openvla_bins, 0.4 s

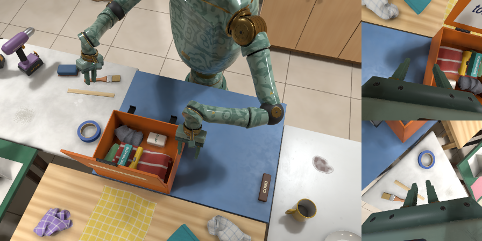R -403 -179 1423, -16 71 69, -65 45 -62, 22. L 29 131 1271, -10 76 64, -96 -25 15, 59. Base. Camera 1368, -2 -48 -88

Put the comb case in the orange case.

128 128 128 128 128 128 51 192 136 127 128 128 128 137 128 128 128
